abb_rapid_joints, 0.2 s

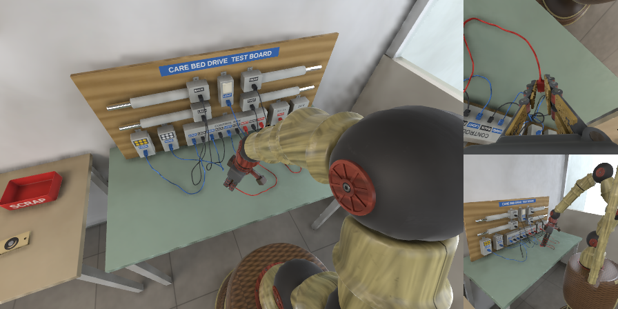R joints 2 -17 38 121 22 28 -57, 433 33 939, 21 16 -96, -60 80 0, 17. Torso joints 164. Base. Head -19 52. Camera 43 166 1652, 58 -20 -79, -32 -95 0
MoveAbsJ [2.2,-16.7,37.8,120.7,21.7,27.9,-57.5], vmax, fine, tool0;
g_MoveTo 16.9;
Set_torso [164.4];
Set_base [0.0,0.0,0.0];
Set_head [-19.0,51.9];

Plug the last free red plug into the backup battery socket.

MoveAbsJ [11.0,-17.4,37.8,120.8,21.3,29.5,-61.2], vmax, fine, tool0;
g_MoveTo 0.1;
Set_base [0.2,-0.1,0.0];
